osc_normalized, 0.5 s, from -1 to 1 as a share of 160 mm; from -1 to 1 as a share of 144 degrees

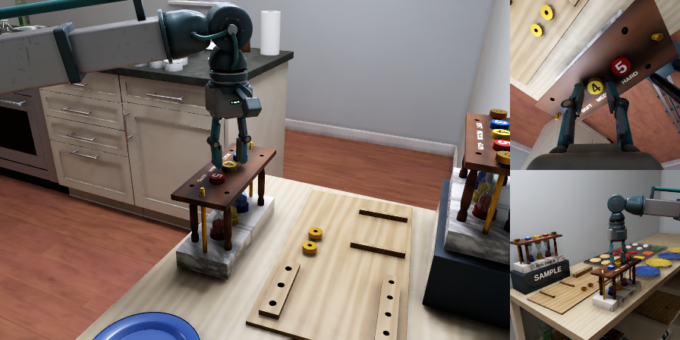R 600 408 175, 0 0 -100, -61 -80 0, 36. Base. Camera 936 -220 488, -37 82 -43, 91 42 1

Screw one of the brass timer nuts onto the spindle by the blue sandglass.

[0.308, 0.116, 0.086, 0.001, -0.001, 0.237, 0.18, 0.000, 0.000, 0.000]
